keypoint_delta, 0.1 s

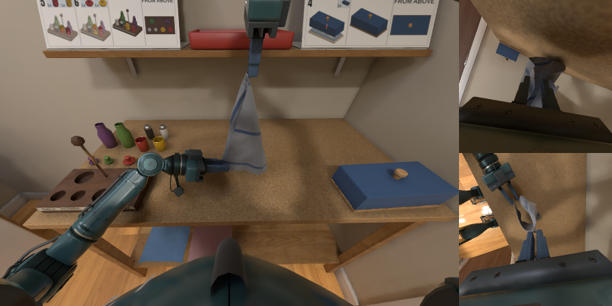R 52 84 375, 0 98 21, 1 -21 98, 6. L -18 354 343, 93 28 25, -31 21 93, 23. Base. Head 0 41. Camera 476, 0 66 75, 100 0 0

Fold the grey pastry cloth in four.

R500500500501499504501501495 L500500500499500500499500500 B500500500 E501500
